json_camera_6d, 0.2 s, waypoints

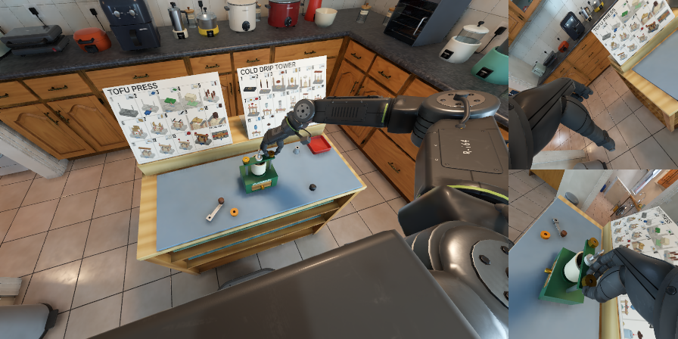R 66 -63 654, 2 58 81, -100 -1 3, 18, tips 13 24 104, 20 55 105, 5 55 105, -8 36 47, -18 35 43. L -546 124 251, 0 58 81, 29 78 -56, 81, tips 13 10 103, 18 -89 104, 3 -89 105, -11 -90 102, -24 -88 86. Base. Head -17 54. Camera 1463, 0 -58 -81
{"right": {"position": [0.066, -0.063, 0.654], "rotation": [-0.026, 0.815, -0.579, -1.000, -0.012, 0.028], "gripper": 0.018, "thumb": [0.013, 0.024, 0.104], "index": [0.020, 0.055, 0.105], "middle": [0.005, 0.055, 0.105], "ring": [-0.008, 0.036, 0.047], "little": [-0.018, 0.035, 0.043]}, "left": {"position": [-0.546, 0.124, 0.251], "rotation": [0.956, -0.239, 0.171, 0.294, 0.777, -0.557], "gripper": 0.081, "thumb": [0.013, 0.010, 0.103], "index": [0.018, -0.089, 0.104], "middle": [0.003, -0.089, 0.105], "ring": [-0.011, -0.090, 0.102], "little": [-0.024, -0.088, 0.086]}, "base": [0.000, 0.000, 0.000], "head": [-0.299, 0.949]}

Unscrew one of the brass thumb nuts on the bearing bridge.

{"right": {"position": [0.064, -0.060, 0.655], "rotation": [0.871, 0.397, -0.290, -0.491, 0.707, -0.509], "gripper": 0.003, "thumb": [0.013, 0.038, 0.100], "index": [0.018, 0.045, 0.102], "middle": [0.005, 0.046, 0.102], "ring": [-0.009, 0.036, 0.046], "little": [-0.018, 0.034, 0.044]}, "left": {"position": [-0.546, 0.124, 0.251], "rotation": [0.956, -0.238, 0.172, 0.294, 0.778, -0.556], "gripper": 0.081, "thumb": [0.013, 0.010, 0.103], "index": [0.018, -0.089, 0.104], "middle": [0.003, -0.089, 0.105], "ring": [-0.011, -0.090, 0.102], "little": [-0.024, -0.088, 0.086]}, "base": [0.000, 0.000, 0.000], "head": [-0.295, 0.948]}
